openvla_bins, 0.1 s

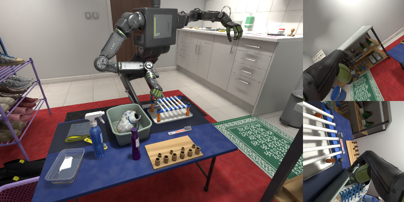R 13 -3 996, -29 95 8, 78 29 -56, 6, tips 15 32 124, 16 60 125, 6 44 65, -10 42 58, -21 41 53. L 585 -444 1110, 12 99 10, -24 -7 97, 30, tips 15 -24 124, 21 -69 126, 4 -70 125, -13 -71 121, -27 -72 110. Base. Camera 631, 0 -88 -47

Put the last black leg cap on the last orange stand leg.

128 121 146 128 126 128 0 128 128 128 128 128 128 128 128 128 128 128 128 128 128 128 128 128 128 128 128 128 81 128 128 128 128 128 128 128 128 128 128 128 128 128 128 128 128 128 128
